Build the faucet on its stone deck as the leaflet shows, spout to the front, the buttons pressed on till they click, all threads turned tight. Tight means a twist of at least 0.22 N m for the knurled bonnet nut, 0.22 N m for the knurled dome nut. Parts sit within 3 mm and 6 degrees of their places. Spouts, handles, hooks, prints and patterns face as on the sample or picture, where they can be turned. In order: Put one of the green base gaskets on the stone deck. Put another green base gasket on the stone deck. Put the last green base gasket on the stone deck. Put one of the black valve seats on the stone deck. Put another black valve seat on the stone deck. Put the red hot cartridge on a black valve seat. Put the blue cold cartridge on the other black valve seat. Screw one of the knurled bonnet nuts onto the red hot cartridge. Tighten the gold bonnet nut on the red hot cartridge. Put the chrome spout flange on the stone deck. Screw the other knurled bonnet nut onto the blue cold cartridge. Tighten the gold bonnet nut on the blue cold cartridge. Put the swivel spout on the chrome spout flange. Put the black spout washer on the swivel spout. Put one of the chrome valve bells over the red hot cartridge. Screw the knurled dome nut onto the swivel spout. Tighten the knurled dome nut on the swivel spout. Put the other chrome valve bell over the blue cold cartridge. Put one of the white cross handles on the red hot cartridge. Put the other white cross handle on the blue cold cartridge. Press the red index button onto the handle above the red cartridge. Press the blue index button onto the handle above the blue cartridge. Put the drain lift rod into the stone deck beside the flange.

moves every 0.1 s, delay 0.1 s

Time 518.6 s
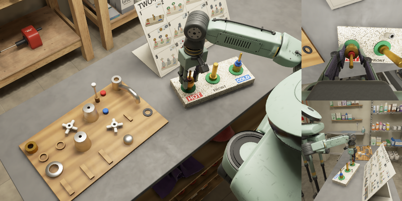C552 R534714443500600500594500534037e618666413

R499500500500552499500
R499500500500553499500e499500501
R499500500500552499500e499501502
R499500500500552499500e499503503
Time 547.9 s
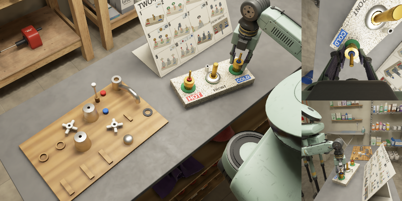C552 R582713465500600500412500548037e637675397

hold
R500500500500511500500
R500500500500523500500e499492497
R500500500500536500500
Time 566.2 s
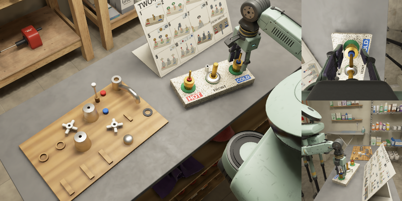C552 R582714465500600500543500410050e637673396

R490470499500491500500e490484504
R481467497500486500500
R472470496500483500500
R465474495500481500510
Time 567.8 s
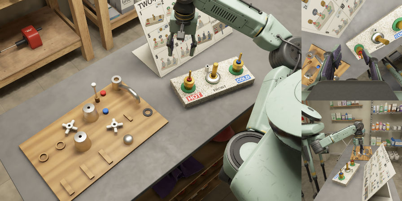C552 R524690457500600500599500484060e600663423

R455506493500481501500e465503514
R455507494500481501500e466504512
R456508494500481501500
R456510494500481500500
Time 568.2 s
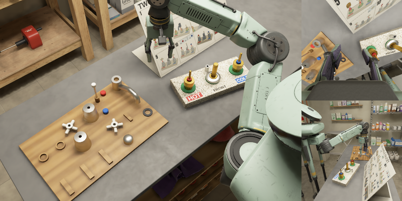C552 R502693454500600500599500516060e581665430

R457511494500481500500
R458513494501481501500
R458515494501481501500e466507504
R459517494500481500500e465506502
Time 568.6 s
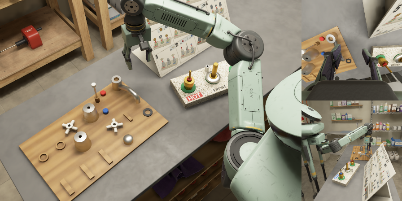C552 R486697451500600500592500540060e568668433

R463520495500482500500
R467523496500483501500
R477523497500487501500
R488520498501492501500
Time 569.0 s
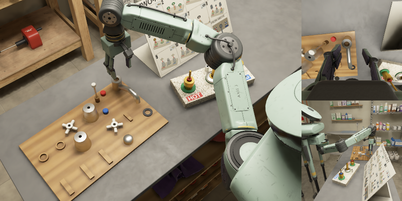C552 R469707449501600499576500565060e553673435

R496511499
R499503500
hold
hold
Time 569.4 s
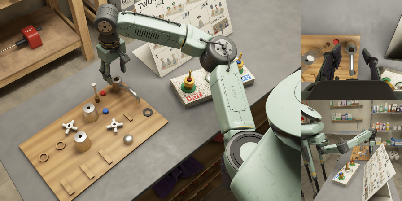C552 R467711449500600500573500568060e552675435

R500507500
R500514500
R500518500
R500518500
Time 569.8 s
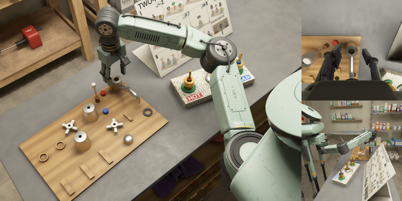C552 R467715449500600500573500568060e553677436

R500515500e502506502
R500512500500500500468e502503501
R500507500e502500500
Re502500500
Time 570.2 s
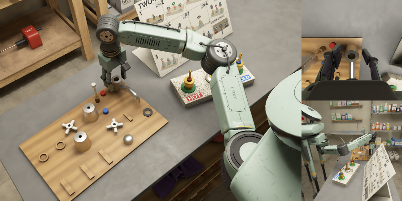C552 R467721449500600500573500568059e554679437

hold
R500500500
hold
hold
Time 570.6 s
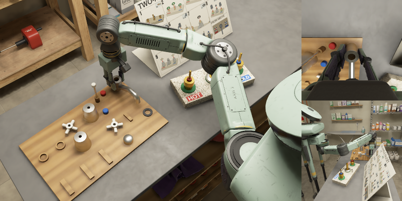C552 R467721449500600500573500568037e554679437

R500492500
R500483500
R500475500
R501472499500500500490
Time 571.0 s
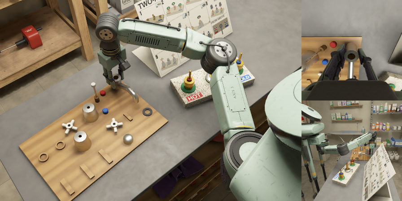C552 R467717449500600500573500568036e554678436

R500470500
R503467500e496482494
R516467500499501500500e509482495
R532468502499503500500e525484497
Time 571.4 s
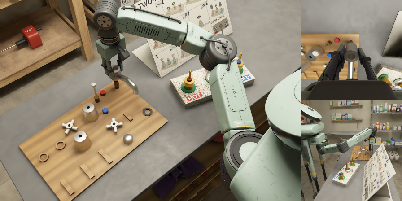C552 R468704449500600500573500568036e552673434

R544476503499505500500e536490499
R549483504499506499500e543494498
R552488504499506499500e544497497
R555490504499506498500e545498495
